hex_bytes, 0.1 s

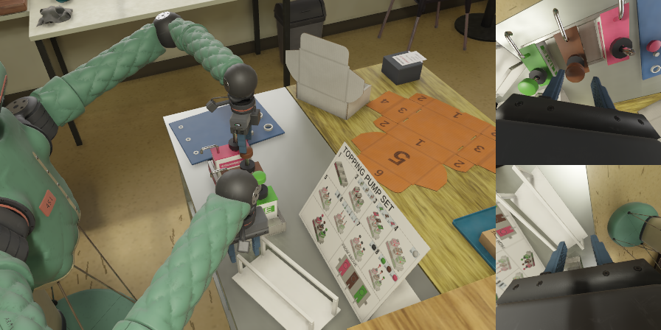R -61 881 657, 0 100 0, -95 0 -32, 46. L -59 861 1033, 0 100 0, 24 0 97, 51. Camera 1082, -4 68 74, 100 6 0

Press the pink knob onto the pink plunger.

80180180080080080095784D8E27B38007FF7ED82A
